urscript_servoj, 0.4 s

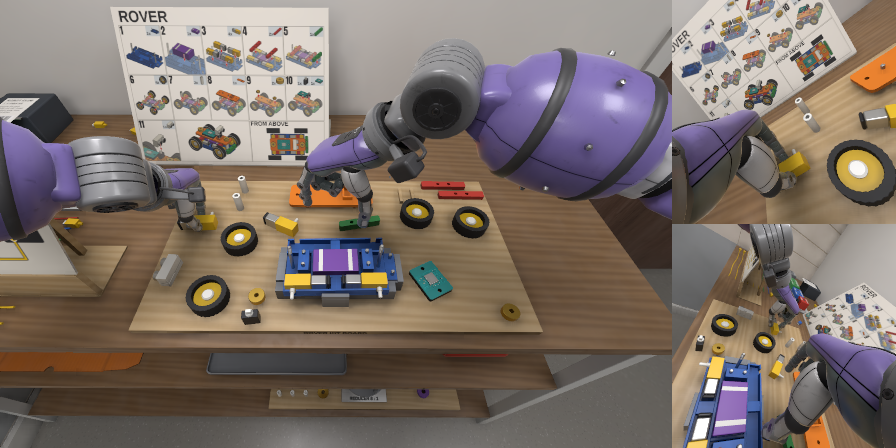R joints 104 37 -75 109 77 -62 7, 489 3 918, -3 1 -100, 45 89 0, 52, tips 15 1 124, 15 92 125, 7 44 75, -10 41 66. L joints 127 58 -120 113 42 -55 81, 542 247 834, 1 3 -100, -100 -9 -1, 5, tips 15 -33 124, 16 -61 125, 7 -45 63, -10 -43 55. Torso joints 379. Base. Head 0 50. Camera 179 0 1254, 64 0 -77, 0 -100 0
servoj([1.8181, 0.6418, -1.3151, 1.8977, 1.3388, -1.0788, 0.1305]) # right
rq_move(118) # right
set_thumb([0.015, 0.001, 0.124]) # right
set_index([0.015, 0.092, 0.125]) # right
set_middle([0.007, 0.044, 0.075]) # right
set_ring([-0.010, 0.041, 0.066]) # right
servoj([2.2167, 1.0145, -2.1015, 1.9677, 0.7335, -0.9518, 1.4159]) # left
rq_move(241) # left
set_thumb([0.015, -0.033, 0.124]) # left
set_index([0.016, -0.061, 0.125]) # left
set_middle([0.007, -0.045, 0.063]) # left
set_ring([-0.010, -0.043, 0.055]) # left
set_torso([0.379])
set_base([0.000, 0.000, 0.0000])
set_head([0.0011, 0.8736])

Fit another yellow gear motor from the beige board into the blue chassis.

servoj([1.8223, 0.6065, -1.2210, 1.7041, 1.6305, -1.1458, 0.0781]) # right
rq_move(119) # right
set_middle([0.007, 0.044, 0.074]) # right
set_ring([-0.010, 0.041, 0.065]) # right
rq_move(229) # left
set_thumb([0.015, -0.030, 0.124]) # left
set_index([0.015, -0.064, 0.125]) # left
